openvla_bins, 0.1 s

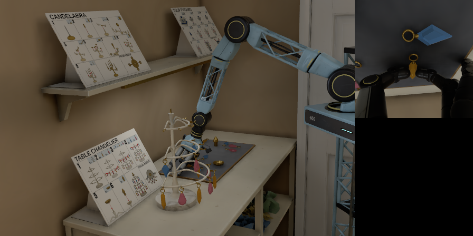R 46 245 2083, -27 89 38, -58 17 -80, 10, tips 0 -20 157, 30 117 163, 0 13 160, -30 111 168. Base. Camera 788, -5 -97 -26

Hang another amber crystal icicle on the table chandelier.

128 119 125 128 127 128 0 128 128 128 128 128 128 128 128 128 128 128 128 128 128 128
